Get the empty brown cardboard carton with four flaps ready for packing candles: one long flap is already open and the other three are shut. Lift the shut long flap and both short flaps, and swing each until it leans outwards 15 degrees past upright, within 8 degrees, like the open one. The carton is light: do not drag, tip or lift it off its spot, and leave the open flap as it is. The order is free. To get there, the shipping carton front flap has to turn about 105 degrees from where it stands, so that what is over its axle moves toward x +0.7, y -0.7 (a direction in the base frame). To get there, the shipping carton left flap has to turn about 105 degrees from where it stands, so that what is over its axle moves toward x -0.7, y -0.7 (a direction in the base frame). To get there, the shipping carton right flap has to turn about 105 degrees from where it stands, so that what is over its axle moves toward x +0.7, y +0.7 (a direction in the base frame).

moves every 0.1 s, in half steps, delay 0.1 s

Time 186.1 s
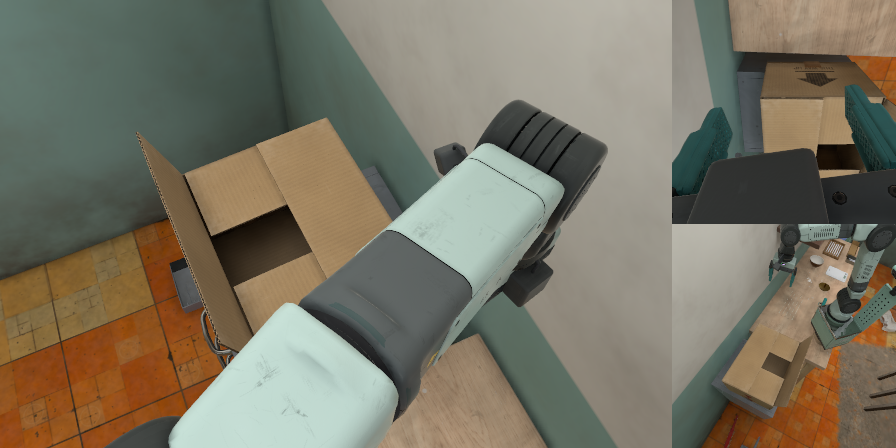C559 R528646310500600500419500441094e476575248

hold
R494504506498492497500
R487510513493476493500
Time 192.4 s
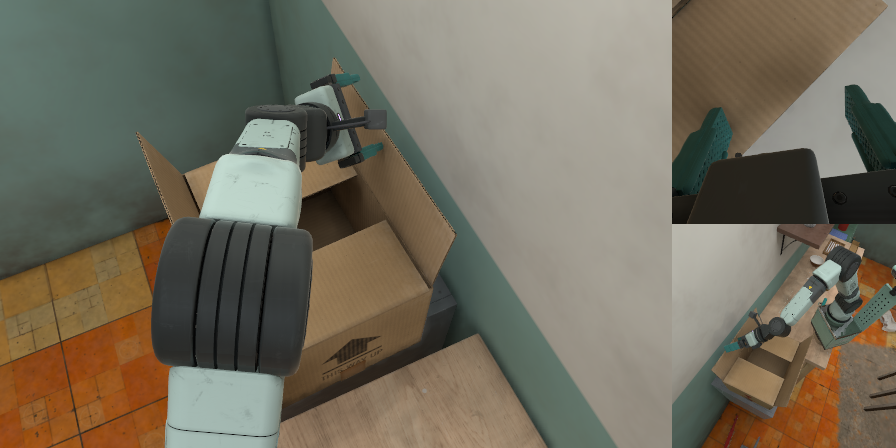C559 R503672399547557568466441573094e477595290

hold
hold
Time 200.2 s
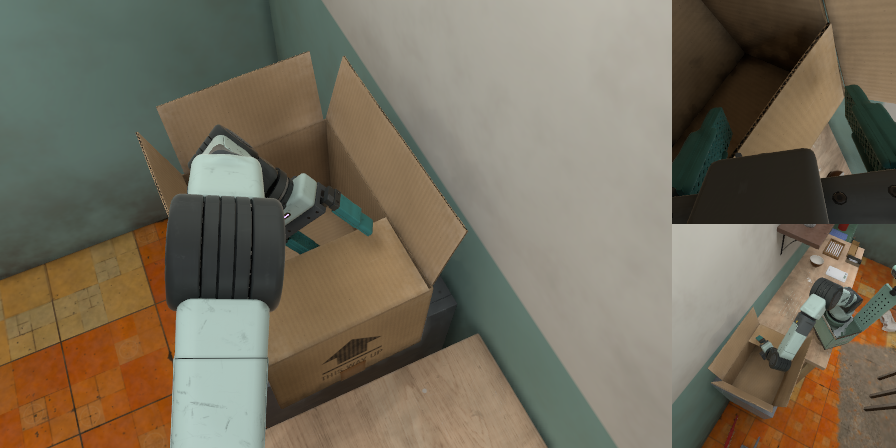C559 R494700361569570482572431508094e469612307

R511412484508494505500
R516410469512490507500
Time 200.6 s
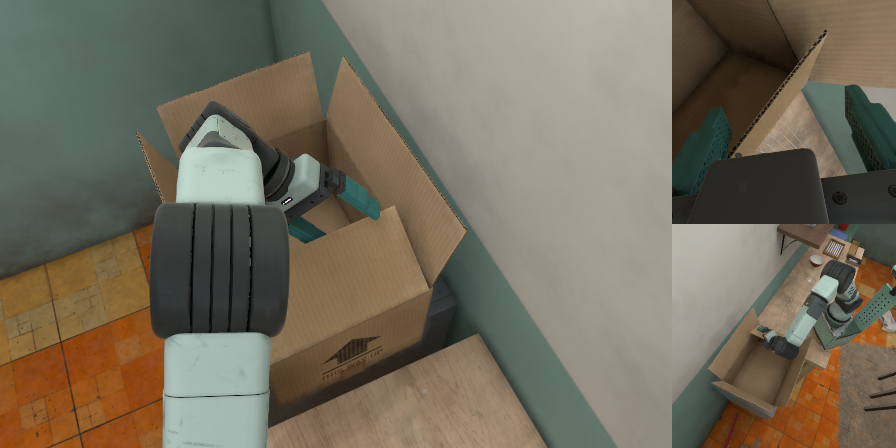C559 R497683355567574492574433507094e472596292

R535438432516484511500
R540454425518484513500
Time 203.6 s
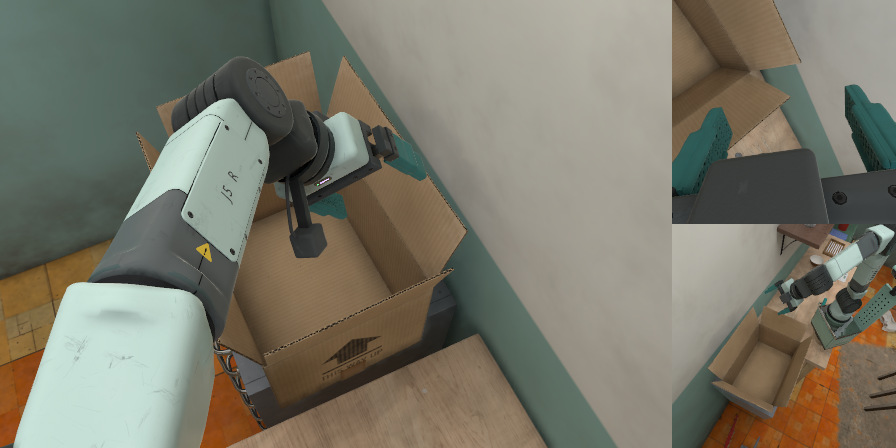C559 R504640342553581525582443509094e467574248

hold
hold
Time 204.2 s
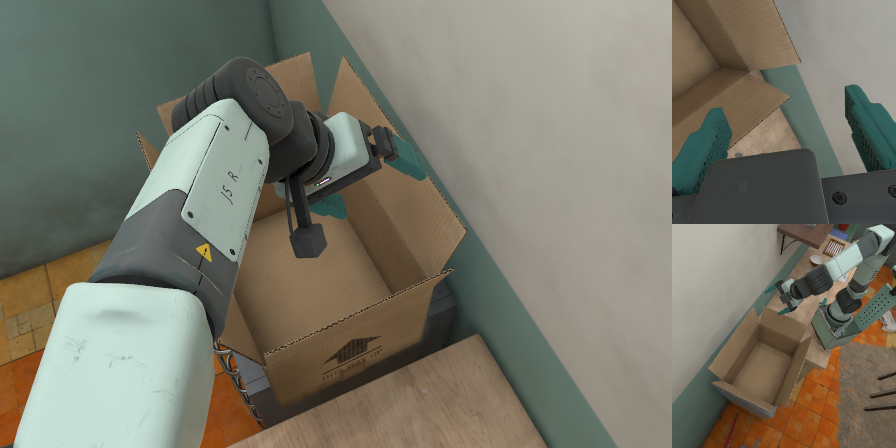C559 R504640342553581525582443509094e467574248

hold
hold
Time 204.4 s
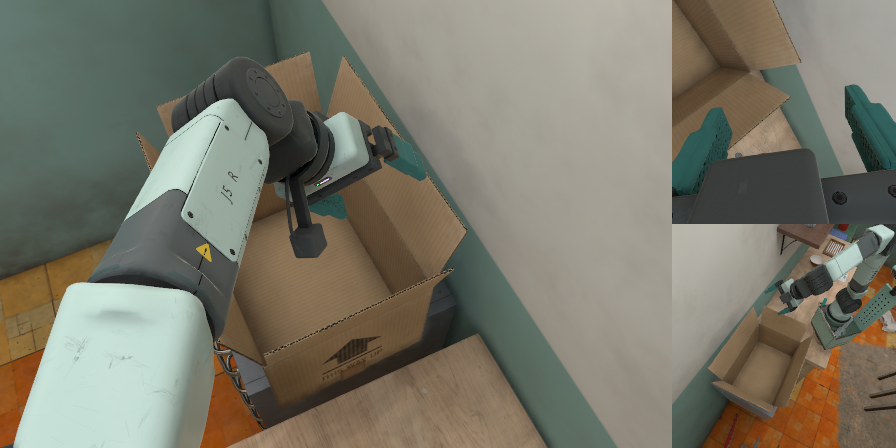C559 R504640342553581525582443509094e467574248

done
